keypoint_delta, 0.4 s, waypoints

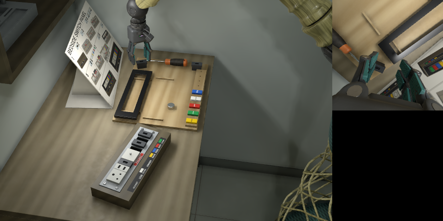R -112 991 1498, 0 100 -1, -90 -1 -44, 58. Base. Camera 1868, 0 65 76, 100 0 0

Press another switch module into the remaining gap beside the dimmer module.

R503511542506500488496501514 B500500500
